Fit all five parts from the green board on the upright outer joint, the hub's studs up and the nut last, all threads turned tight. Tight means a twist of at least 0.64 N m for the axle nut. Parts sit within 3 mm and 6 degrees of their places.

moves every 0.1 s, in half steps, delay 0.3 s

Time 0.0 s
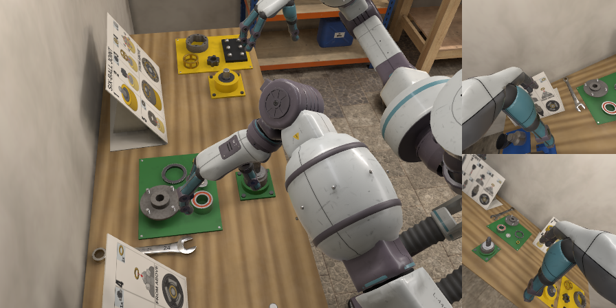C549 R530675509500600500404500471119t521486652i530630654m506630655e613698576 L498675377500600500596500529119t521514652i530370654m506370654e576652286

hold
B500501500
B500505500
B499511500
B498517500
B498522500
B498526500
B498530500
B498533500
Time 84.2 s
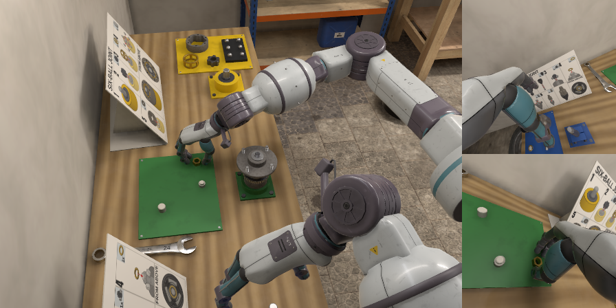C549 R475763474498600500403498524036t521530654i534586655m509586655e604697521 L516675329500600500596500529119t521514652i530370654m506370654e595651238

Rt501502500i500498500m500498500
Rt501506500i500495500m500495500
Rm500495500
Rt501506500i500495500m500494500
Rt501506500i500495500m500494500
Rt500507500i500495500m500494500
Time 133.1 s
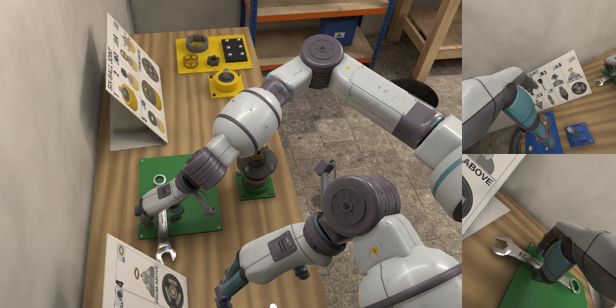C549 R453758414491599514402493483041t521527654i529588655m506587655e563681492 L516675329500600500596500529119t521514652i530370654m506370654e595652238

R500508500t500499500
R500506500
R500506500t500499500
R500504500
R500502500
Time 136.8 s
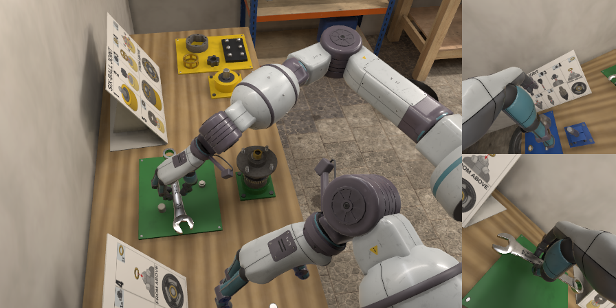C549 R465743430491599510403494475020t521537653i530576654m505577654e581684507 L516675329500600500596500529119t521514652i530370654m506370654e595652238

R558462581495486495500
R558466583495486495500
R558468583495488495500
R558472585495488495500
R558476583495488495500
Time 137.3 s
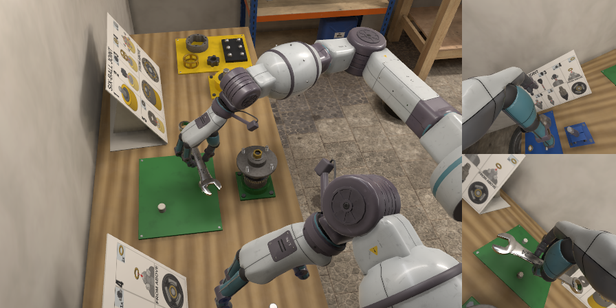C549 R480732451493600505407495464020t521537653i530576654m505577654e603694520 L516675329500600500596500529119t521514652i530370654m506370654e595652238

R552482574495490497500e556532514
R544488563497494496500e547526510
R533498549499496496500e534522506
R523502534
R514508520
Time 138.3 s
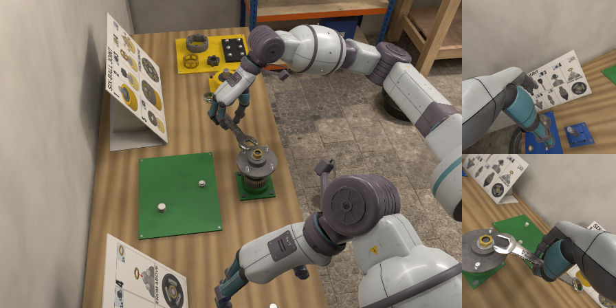C549 R502727481497600498412497452020t521537653i530576654m505577654e627710527 L516675329500600500596500529119t521514652i530370654m506370654e595652238

Rt503529490m501492497
hold
R500498500
hold
hold
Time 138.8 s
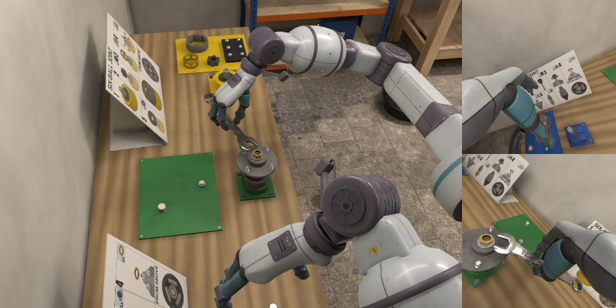C549 R502728481497600498412497452020t521537653i530576654m506577654e627711527 L516675329500600500596500529119t521514652i530370654m506370654e595652238

R503502495504500499500
R507504493508502497500
R506502491
R505500493502502500500
hold
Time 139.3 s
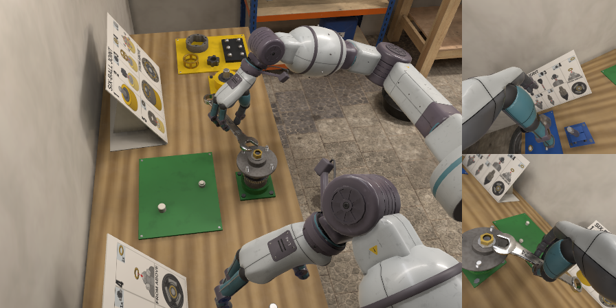C549 R502729480498600500412498453020t521537653i530576654m506577654e627710527 L516675329500600500596500529119t521514652i530370654m506370654e595652238

R502498500
R502498498
R502502498t502513495i499489497m500496499
hold
Rt500488505i500507503m500504504
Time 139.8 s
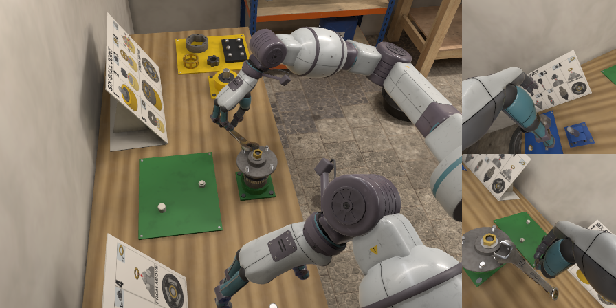C549 R503729479499600502411500454000t522554648i530567651m506570652e627710527 L516675329500600500596500529119t521514652i530370654m506370654e595652238

Rt500492505i501504503m500502504
Rt500495504i501501502m500501503
Rt500501502m500496501
Rt500505500i500494500m500495500
R500502502498500500500t500498500i500503500m500503500
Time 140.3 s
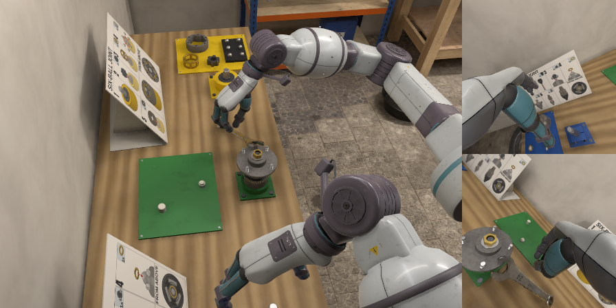C549 R503729479499600502411500454004t521546653i530571655m506570654e627710527 L516675329500600500596500529119t521514652i530370654m506370654e595652238

R504504511494500501500t500493500i500507500m500508500
R508508521488502502500t500489500i500511500m500512500
R511512526480502502500t500488500i500512500m500512500
R512516530474500503500t500488500i500512500m500511500
R512516534470502503500t500489500i500511500m500510500
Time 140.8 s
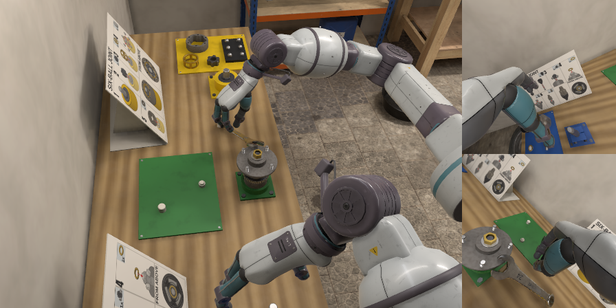C549 R504730480498600500411499454004t521546653i530570655m506570655e628711527 L516675329500600500596500529119t521514652i530370654m506370654e595652238

R512516534470502503500t500492500
R512516532470502503500
R512516532470502502500
R512516532470502503500
R511518528472502503500e528528495
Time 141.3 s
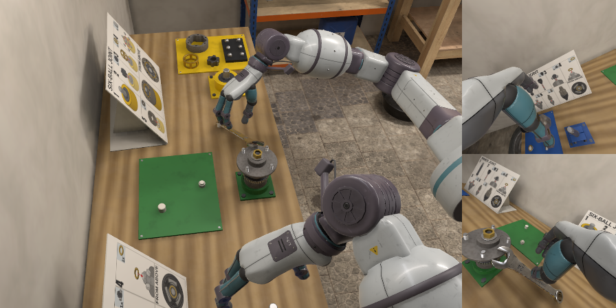C549 R507734488495597475411484457039t521529653i530588655m506587655e637720527 L516675329500600500596500529119t521514652i530370654m506370654e595652238

R508522521476502502500
R506524511482502501500
R502520502488500500500
R499512496
R499506496
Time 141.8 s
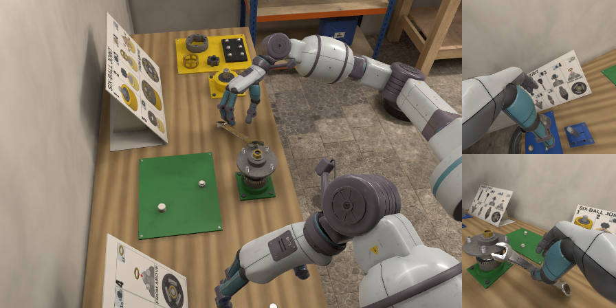C549 R510739494492587452411472465040t521528653i530588655m506588655e644728526 L516675329500600500596500529119t521514652i530370654m506370654e595652238

R500502498
hold
hold
hold
R499508496t500502500i500498500m500498500
R499518492502500500500
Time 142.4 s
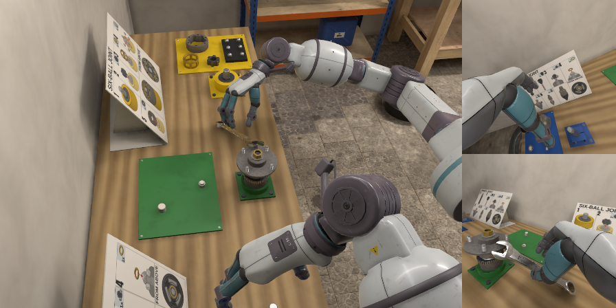C549 R510741493492585448411471465040t521528653i530588655m506588655e645731525 L516675329500600500596500529119t521514652i530370654m506370654e595652238

R498524488502500498500
R498524488
R498522488
R500520488
R500516490
R499510494
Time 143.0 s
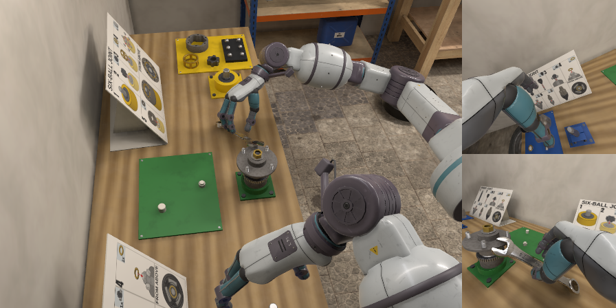C549 R509745491493586449411472465036t521530653i530586655m506586655e645731525 L516675329500600500596500529119t521514652i530370654m506370654e595652238

hold
R500502498
hold
hold
hold
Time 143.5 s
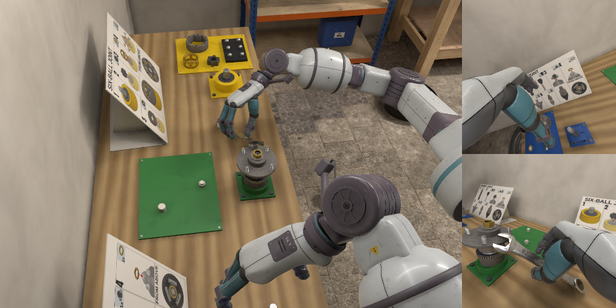C549 R509749489493586449411472465036t521530653i530586655m506586655e645732524 L516675329500600500596500529119t521514652i530370654m506370654e595652238

Rt500503500i500497500m500497500
Rt501505499i500496499m500498499
Rt500501500i500499500m500499500
Rt500503500i500497500m500497500
Rt500503500i500497500m500496500
Rt500504500i500495500m500495500
Rt500504500i500495500m500495500
Rt500499500i500496500m500496500
